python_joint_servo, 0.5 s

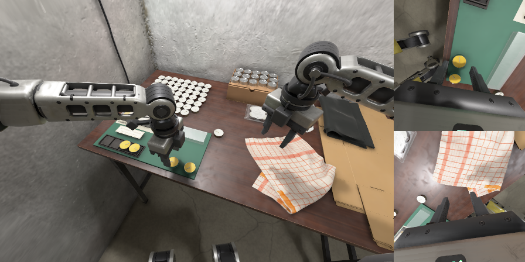R joints 63 61 -63 119 -99 99 -67, 378 -252 889, 0 0 -100, -85 -52 0, 50. L joints 83 22 -101 102 81 -78 145, 396 43 812, 1 0 -100, 90 -43 0, 52. Torso joints 366. Base. Head -6 49. Camera 118 -8 1236, 66 -7 -75, -10 -100 0
right.servo_j([1.106, 1.060, -1.097, 2.081, -1.732, 1.731, -1.167])
right.gripper.move(0.050)
left.servo_j([1.456, 0.391, -1.763, 1.774, 1.411, -1.363, 2.536])
left.gripper.move(0.052)
torso.move(0.366)
base.move(0.000, 0.000, 0.000)
head.move(-0.099, 0.852)

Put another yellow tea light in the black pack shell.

left.servo_j([1.421, 0.385, -1.778, 1.748, 1.383, -1.339, 2.525])
